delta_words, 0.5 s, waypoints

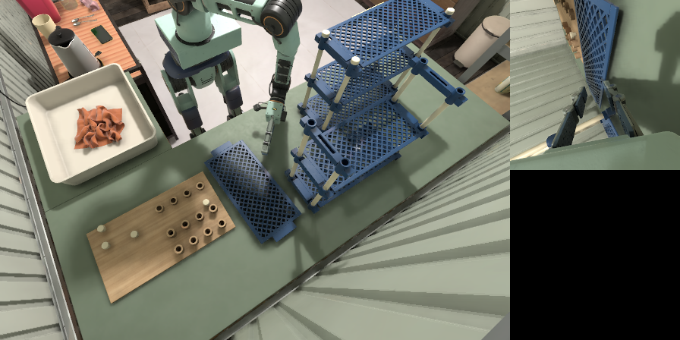R 55 894 497, -23 34 -91, 9 94 32, 40. Base. Camera 1738, 1 91 41, 100 -1 0

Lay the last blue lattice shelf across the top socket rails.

R left 10 down 25 near 13 tipaway 0 B500500500
